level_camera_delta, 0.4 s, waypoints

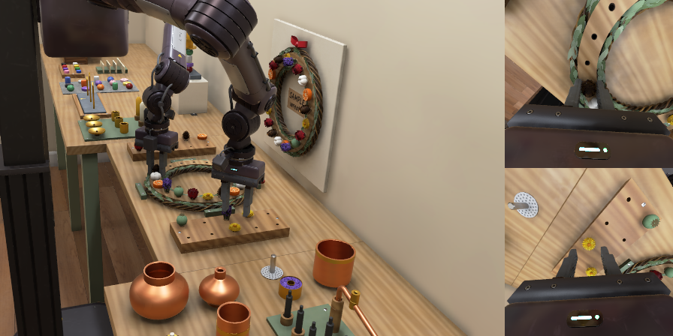R 3 577 1092, 1 100 0, -93 0 37, 42. L -226 627 1379, 0 100 0, 93 0 -36, 25. Base. Camera 664, 3 40 92, 100 -7 0

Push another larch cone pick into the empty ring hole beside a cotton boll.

R501500500500500500500 L500502501500500500513 B500500500
